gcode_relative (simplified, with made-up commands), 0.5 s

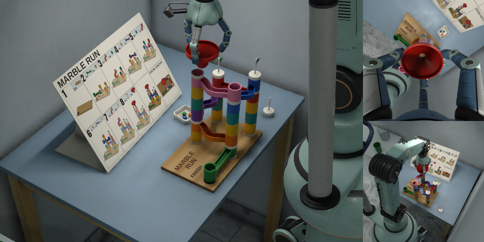R 344 46 336, 0 1 -100, 26 -97 -1, 84, tips 0 -54 147, 42 24 147, -41 23 146. Base. Camera -413 1120 1202, 47 -60 -65, -80 -61 -1

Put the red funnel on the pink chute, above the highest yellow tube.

G91 G1 X7.6 Y5.9 Z-15.3 A0.9 B0.0 C0.1 S68.8
M100 (index) 1.5 0.0 0.0
M100 (middle) -0.9 0.4 0.5
